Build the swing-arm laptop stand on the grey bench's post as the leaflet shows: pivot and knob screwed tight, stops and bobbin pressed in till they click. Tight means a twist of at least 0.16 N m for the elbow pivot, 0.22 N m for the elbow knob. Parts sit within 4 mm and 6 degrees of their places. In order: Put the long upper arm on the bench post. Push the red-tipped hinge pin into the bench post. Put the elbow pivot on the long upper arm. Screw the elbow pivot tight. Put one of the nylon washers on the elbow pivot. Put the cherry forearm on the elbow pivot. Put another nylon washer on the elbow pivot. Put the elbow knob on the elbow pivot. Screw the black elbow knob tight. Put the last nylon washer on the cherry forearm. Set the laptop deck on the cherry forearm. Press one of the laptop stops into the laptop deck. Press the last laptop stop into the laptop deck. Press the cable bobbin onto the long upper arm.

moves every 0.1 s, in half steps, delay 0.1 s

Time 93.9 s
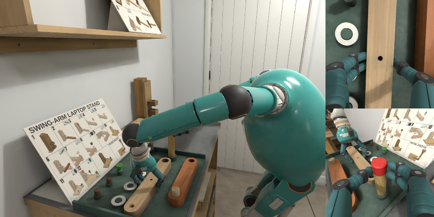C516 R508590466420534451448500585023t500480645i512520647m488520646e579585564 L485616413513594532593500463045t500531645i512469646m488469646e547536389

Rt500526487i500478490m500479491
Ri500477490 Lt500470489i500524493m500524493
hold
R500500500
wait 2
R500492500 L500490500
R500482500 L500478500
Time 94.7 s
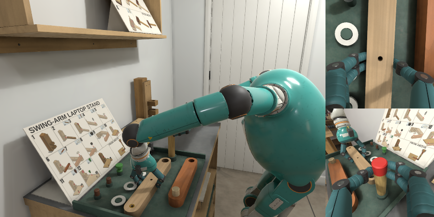C516 R508590466420534451448500585022t500480644i512520646m488519646e579584564 L485616413513594532593500463044t500531645i512470646m488470646e547536389

R500466500 L498468501
R503450501e489468500 L500464500
R503434501e485456500 L500464500
R500422500e484450498 L500466500
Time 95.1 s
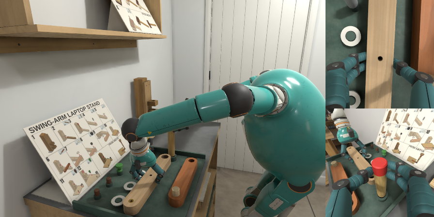C516 R508581466420534451448500585022t500480644i512520646m488519646e576578564 L485609413513594532593500463044t500531645i512470646m488470646e548534388

R498420501e483448496 L500468500
R499416503e485446495 L499466498
R500418506e487448499 L500468500
R500420515e491450506 L501466502
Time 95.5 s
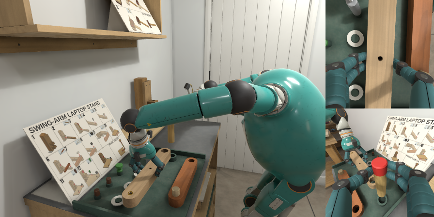C516 R508563466420534451448500585022t500480644i512520646m488519646e573566563 L485603413513594532593500463044t500531645i512470646m488470646e549533388

R498438538e498464527 L502466506
R497454562e504478548 L504466509
R495480578e511498565 L508474525500496500500
R497496583e517510569 L513478542503488501500
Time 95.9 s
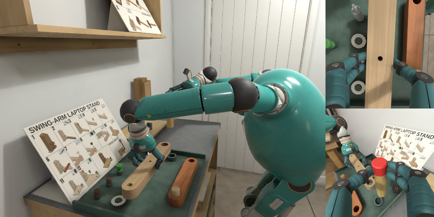C516 R508551476420534451448500585022t500480644i512520646m488519646e574561572 L485596415513594532593500463044t500531645i512470646m488470646e551531387

R497504583e522514571 L521486569503482501500
R495504584e526512569 L528490590503480501500
R495504584498502501500e529510566 L531494602504478500500
R495506584 L532494606504476500500
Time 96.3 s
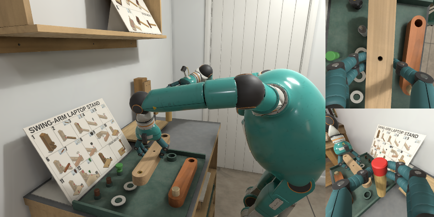C516 R507551495420534451448500585022t500480644i512520646m488519646e579564588 L490594431508593535597501476044t500531645i512470646m488470646e554528386

R493504585500500500500 L532494606504476500500
R493502585 L532494606505476502500
R493502583 L533496608503476503500
R490500582e539496553 L534494605503476503500
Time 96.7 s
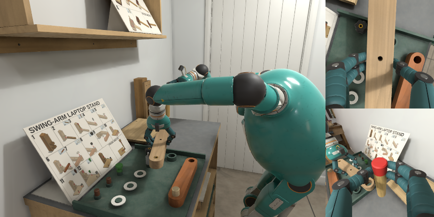C516 R505552513420534451448500585022t500480644i512520646m488519646e587566601 L496593455500592538600502494044t500531645i512470646m488470646e553529387

R486500583 L533496608505476502500
R486500583 L532498606505476502500
R486500583 L534502605504476500500
R486496583 L532500606505476502500e446516548
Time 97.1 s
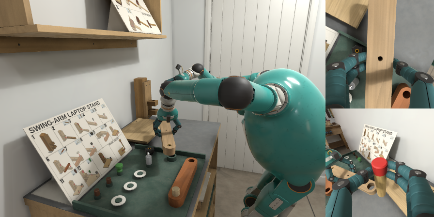C516 R502552531420534451448500585022t500480644i512520646m488519646e595565611 L503593478492591540599504512044t500531645i512470646m488470646e544533393

R484496582 L532502606505476502500e440518559
R483494580 L534504605503476503500e436526571
R484494582 L536510604503474503500e434530583
R482496583 L535510607503474503500e436528597
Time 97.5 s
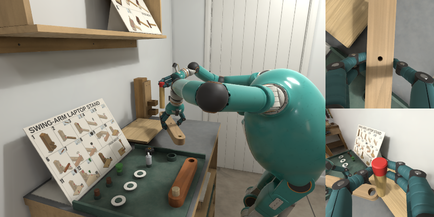C516 R499551547420534451448500585022t500480644i512520646m488519646e600564616 L509594499484590540596505527044t500531645i512470646m488470646e533536403

R482494583 L534510605505476502500e444526607
R484498582500502500500 L534514605503476503500e450526617
R483496580 L534514605503476503500e460526626
R483494580 L536512604503476503500e473522632
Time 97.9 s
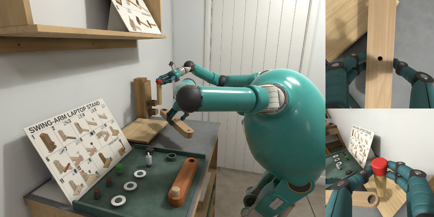C516 R495550567419534451448500586022t500480644i512520646m488519646e605563620 L517598525474589537588506546044t500531645i512470646m488470646e518544434

R481496581 L536516604503476503500e486522635
R483496580 L533514603503476503500e498518633
R483496574 L529512592503478503500e509514617
R483496565 L523508579503482503500e516512599
